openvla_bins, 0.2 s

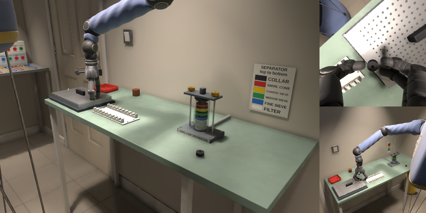R -347 -43 1294, -1 95 31, -11 -31 94, 34, tips 0 -29 159, 15 28 160, -15 27 160. Base. Camera 1267, 0 -95 -32

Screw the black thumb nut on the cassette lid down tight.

128 128 128 127 87 114 58 128 128 128 128 128 128 128 128 128 128 128 128
